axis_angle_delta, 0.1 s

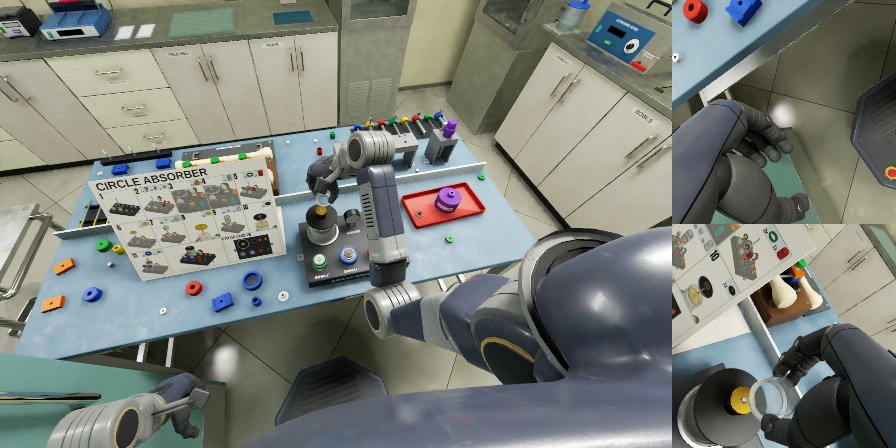R 528 -131 213, 1 0 -100, 88 48 1, 34, tips 15 23 124, 23 72 125, 6 71 125, -10 42 56, -22 41 51. L 157 252 93, -47 0 -88, -88 0 47, 40, tips 15 -19 124, 21 -74 125, 4 -74 126, -12 -75 122, -27 -77 109. Base. Head -18 56. Camera 99 -21 738, 53 -17 -83, -31 -95 0

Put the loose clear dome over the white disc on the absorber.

right position: -4.6 2.3 -0.6; rotation: 0.02 0.19 -0.98 3.1; gripper: 1.9; thumb: 0.1 0.9 -0.1; index: 0.0 -0.4 -0.1; middle: 0.0 -0.5 -0.1; ring: 0.0 0.0 0.0; little: 0.1 0.0 0.0
left position: 0.0 0.0 0.0; gripper: 4.0; thumb: 0.0 0.1 0.0; index: 0.0 0.1 0.0; middle: 0.0 0.0 0.0; ring: 0.0 0.0 0.0; little: 0.0 0.0 0.0
base: 0.0 0.0 0.0
